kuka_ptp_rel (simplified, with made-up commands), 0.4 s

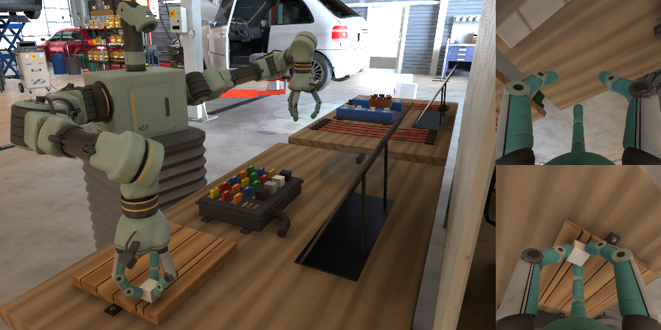R joints 98 37 -105 53 -111 103 -31, 628 -368 906, 0 0 -100, -97 -24 0, 25, tips 0 -19 145, 18 10 146, -19 10 146. L joints 131 78 -108 112 -125 136 -92, 360 441 1041, 0 0 -100, 24 -97 0, 71, tips 0 43 146, 37 -22 146, -37 -22 146. Torso joints 305. Base. Camera 1135 -645 1334, -65 68 -34, 72 69 -1

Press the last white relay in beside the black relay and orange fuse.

R: PTP_REL {A1 1.12, A2 -0.09, A3 -0.35, A4 -0.22, A5 0.00, A6 1.14, A7 -0.73}
R: GRIP(10.3)
R: SET_thumb({thumb_x 0.0, thumb_y -9.3, thumb_z 7.8})
R: SET_index({index_x 8.5, index_y 5.3, index_z 12.2})
R: SET_middle({middle_x -9.1, middle_y 5.5, middle_z 11.5})
L: GRIP(71.2)
